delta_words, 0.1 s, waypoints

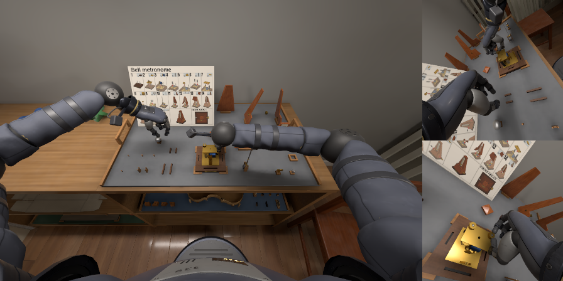R 29 512 396, -1 100 0, 9 0 100, 2, tips 13 35 106, 18 59 107, 7 45 62, -11 42 56, -22 42 50. L -203 444 407, 0 100 0, -97 0 -26, 7, tips 15 -31 124, 15 -63 125, 6 -44 74, -10 -40 66, -21 -39 60. Base. Head 0 50. Camera 1411, 0 77 64, 100 0 0

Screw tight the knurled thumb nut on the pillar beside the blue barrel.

R left 4 near 2 cw 26 close 2t509518488i504485491m500500500r500500500l500500500 L left 1 away 1 tipaway 0 open 1t500500500i500499500m501501500r500500499l500499499 B500500500 E501500
